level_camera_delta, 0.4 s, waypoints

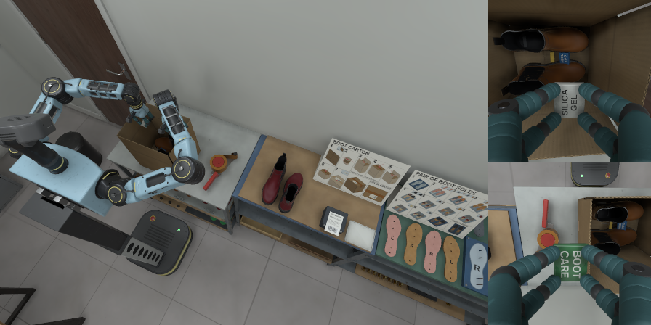R -313 991 658, -1 100 0, -92 -1 39, 21, tips 18 -17 131, 19 20 131, -19 20 132, -19 -18 131. L -521 1088 789, -8 100 3, -92 -9 39, 18, tips 19 17 131, 19 -17 131, -19 -17 131, -19 17 131. Base. Camera 1482, 0 89 45, 100 0 0

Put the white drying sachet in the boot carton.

R501500500500500500485t500508497i500487495m500487495r500511496 L491662505501500500486t500493498i500510496m500510497r500490497 B500500500
